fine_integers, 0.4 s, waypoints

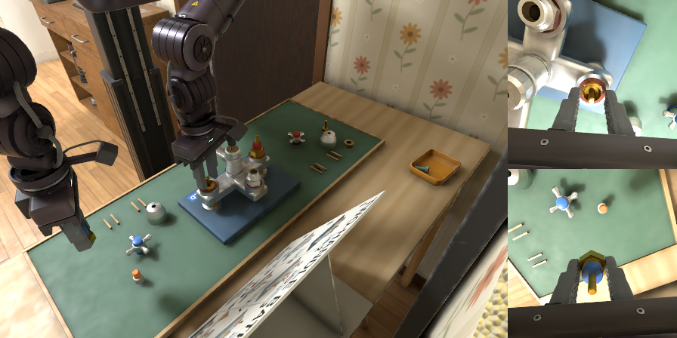R 494 -325 159, 0 0 -100, 97 -23 0, 29. L 465 -73 111, 0 0 -100, 37 -93 0, 28. Base. Camera 934 -297 580, -60 45 -66, 62 78 -4
49395,-32512,15897,-24637,-19431,8,2939,46485,-7307,11139,30864,5838,-15,2842,0,0,0

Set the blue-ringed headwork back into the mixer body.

49366,-32422,15949,-24587,-19478,9,138,46453,-6769,16147,30851,5845,12,2842,-3,5,-2
